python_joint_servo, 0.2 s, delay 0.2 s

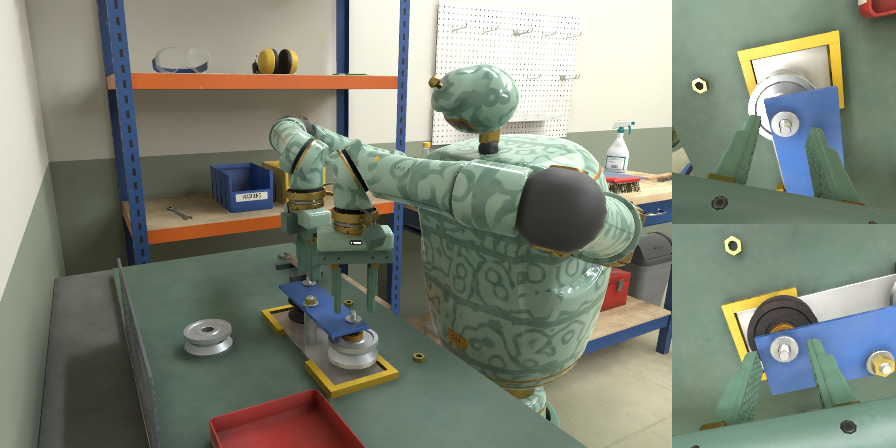R joints 127 26 -101 105 -99 101 -134, 460 -75 125, -2 2 -100, 2 100 2, 40. L joints 121 29 -94 107 143 -111 -2, 462 96 125, 0 1 -100, 91 -42 0, 40. Torso joints 235. Base. Camera 822 716 446, -45 -85 -26, -88 47 0
right.servo_j([2.215, 0.447, -1.760, 1.826, -1.727, 1.771, -2.347])
right.gripper.move(0.040)
left.servo_j([2.112, 0.511, -1.634, 1.863, 2.492, -1.933, -0.037])
left.gripper.move(0.040)
torso.move(0.235)
base.move(0.000, 0.000, 0.000)

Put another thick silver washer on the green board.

right.servo_j([2.185, 0.450, -1.771, 1.847, -1.747, 1.739, -2.319])
left.servo_j([2.077, 0.516, -1.639, 1.884, 2.443, -1.909, -0.034])
